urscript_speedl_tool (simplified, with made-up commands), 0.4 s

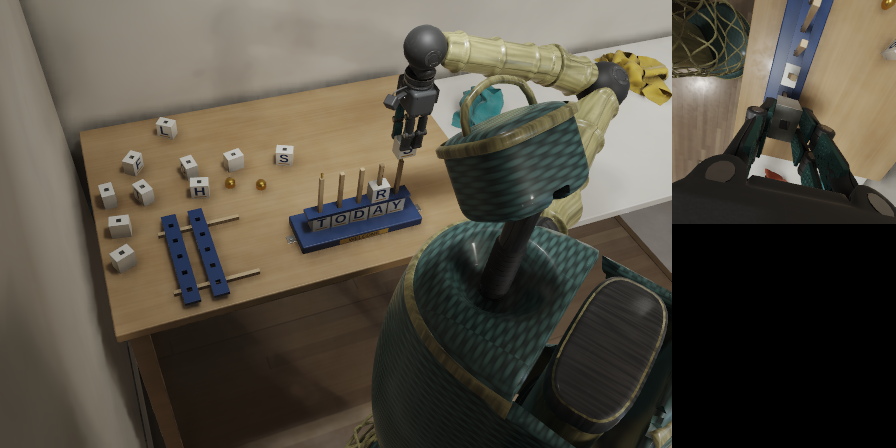R 220 915 1092, -1 100 0, -36 0 93, 31. Base. Camera 1178, 5 75 67, 100 -6 0

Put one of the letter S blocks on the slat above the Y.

speedl(in_tool([0.002, -0.002, 0.033, 0.00, 0.00, 0.00]), a=5)
rq_move(208)
set_base([0.000, 0.000, 0.000])
